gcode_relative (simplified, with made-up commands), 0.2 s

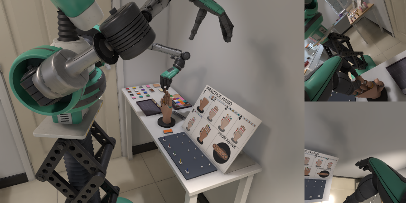R 492 14 630, 0 0 -100, 100 0 0, 96, tips 15 -12 123, 21 106 124, 4 106 125, -13 107 122, -28 104 102. L 358 464 229, -6 -6 -100, 86 51 -8, 2, tips 15 -35 124, 16 -57 125, 7 -45 63, -10 -43 56, -22 -41 51. Base. Camera 336 -772 792, -4 88 -47, 100 5 1

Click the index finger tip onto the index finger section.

T2 G91 G1 X-0.2 Y-0.2 Z-2.0 A0.0 B0.0 C0.0 S0.0
